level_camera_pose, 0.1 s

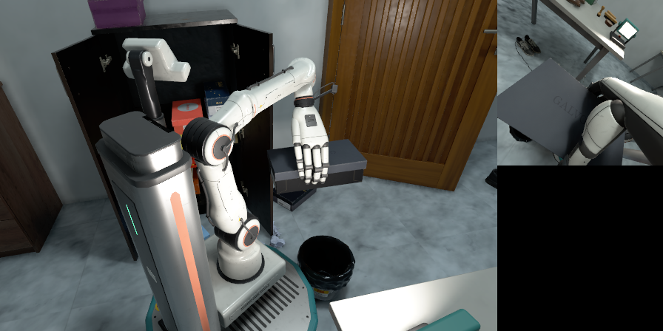R 189 578 864, -3 98 17, 16 17 -97, 136, tips 22 -26 169, 30 154 173, 5 150 178, -18 148 173, -40 149 145. Base. Camera 1315, -3 56 83, 100 5 0
R547644466497598517516517403136t500500500i500500500m500500500r500500500l500500500 B500500500

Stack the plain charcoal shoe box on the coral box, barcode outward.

Rt496514503i501491503m500485501r501494501l500498501 B500500504
